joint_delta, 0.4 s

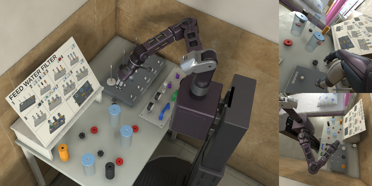R joints 80 74 -101 123 81 -38 -7, 404 -192 124, 0 -1 -100, 57 82 0, 56, tips 12 5 104, 20 73 105, 5 74 105, -9 34 56, -18 33 50. Torso joints 677. Base. Camera 76 809 1475, 15 -58 -80, -94 -33 7

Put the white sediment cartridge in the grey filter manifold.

R553487550487487426638501t500500500i500500500m500500500r500500500l500500500 B500500500
